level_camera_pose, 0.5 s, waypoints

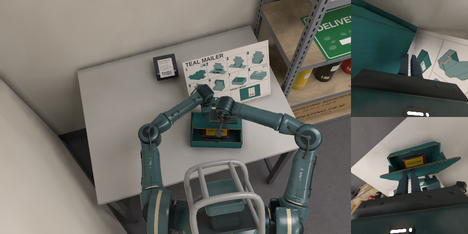R 99 1287 603, 0 99 11, -100 -1 8, 9. L 35 1429 752, 2 99 14, -10 -14 99, 8. Base. Camera 2324, -7 89 45, 100 8 0
R525822401500599511400499508009 L509857438502599514490486599008 B500500500

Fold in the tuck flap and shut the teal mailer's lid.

R525835393500599510400499507009 L508861438502599513490487599009
